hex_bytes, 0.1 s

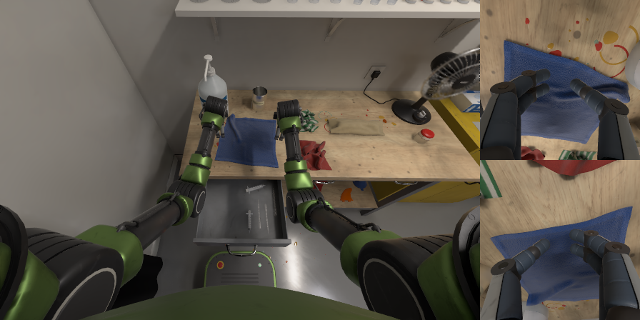R 194 701 588, 1 100 3, -21 3 -98, 27, tips 0 -23 145, 12 22 146, -12 21 146. L -97 698 602, -1 100 3, -8 -3 100, 28, tips 0 23 146, 12 -22 147, -12 -22 147. Base. Head 0 58. Camera 1694, 0 85 53, 100 0 0

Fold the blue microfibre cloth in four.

7A27EB8667F67F57D7C768008008008008008008008008007C985A8678157FD842C66800800800800800800800800800800800800800800
